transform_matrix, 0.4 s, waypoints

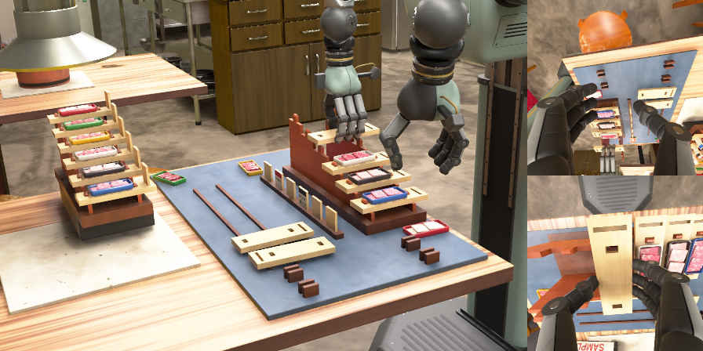R 360 -35 155, 0 0 -100, 0 100 0, 44, tips 0 -32 144, 23 30 146, 0 30 146, -23 30 147. L 452 386 233, -6 -25 -97, 97 -23 0, 53, tips 0 36 144, 23 -34 146, 0 -34 146, -23 -34 146. Base. Camera 1080 1266 616, -36 -87 -35, -92 40 -5
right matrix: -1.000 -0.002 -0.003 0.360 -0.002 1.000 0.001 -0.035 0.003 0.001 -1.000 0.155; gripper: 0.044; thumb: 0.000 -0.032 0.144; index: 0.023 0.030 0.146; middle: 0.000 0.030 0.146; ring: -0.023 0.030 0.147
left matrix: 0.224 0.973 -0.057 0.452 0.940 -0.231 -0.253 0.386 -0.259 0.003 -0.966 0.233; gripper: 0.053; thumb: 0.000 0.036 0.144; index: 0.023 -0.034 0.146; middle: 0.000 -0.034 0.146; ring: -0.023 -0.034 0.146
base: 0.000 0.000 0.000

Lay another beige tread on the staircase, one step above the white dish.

right matrix: -1.000 0.007 -0.005 0.360 0.007 1.000 0.017 -0.034 0.005 0.017 -1.000 0.147; gripper: 0.030; thumb: 0.000 -0.011 0.138; index: 0.023 0.019 0.144; middle: 0.000 0.019 0.143; ring: -0.023 0.018 0.144
left matrix: 0.224 0.973 -0.057 0.452 0.940 -0.231 -0.252 0.386 -0.258 0.003 -0.966 0.232; index: 0.023 -0.035 0.146; middle: 0.000 -0.035 0.146; ring: -0.023 -0.033 0.146
